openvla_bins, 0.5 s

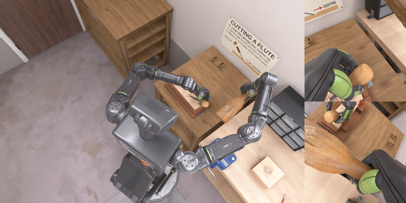R 552 -12 1297, 23 70 67, -56 -47 68, 0, tips 14 46 121, 22 48 125, 4 42 123, -12 47 122, -27 47 108. L 328 4 1413, 14 74 66, -85 43 -30, 32, tips 14 -20 124, 23 -67 125, 3 -67 126, -13 -63 122, -27 -63 109. Base. Camera 2278, -2 -42 -91

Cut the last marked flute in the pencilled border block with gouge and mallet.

128 128 128 128 128 128 0 128 128 128 128 128 128 128 128 128 128 128 128 128 128 128 128 129 130 128 126 129 46 129 128 128 128 128 128 128 128 128 128 128 128 128 128 128 128 128 128
